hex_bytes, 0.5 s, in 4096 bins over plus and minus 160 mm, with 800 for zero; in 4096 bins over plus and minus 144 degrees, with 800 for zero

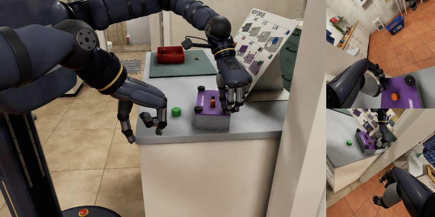R -47 280 449, 0 100 0, 90 0 43, 27, tips 15 17 124, 15 75 125, 6 43 74, -10 41 66, -21 39 59. L 166 333 655, 1 100 0, -30 0 95, 15, tips 16 -29 124, 23 -60 125, 6 -58 125, -10 -43 56, -22 -42 51. Base. Camera 1286, -2 45 89, 100 4 0

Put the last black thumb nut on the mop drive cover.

800800800800800800B908008008008008008008008008008008008008008008007EB7FD7FF7FC800AAAFEE7FE80180080B7FE8007FA80C7F6800800800800800800800800800
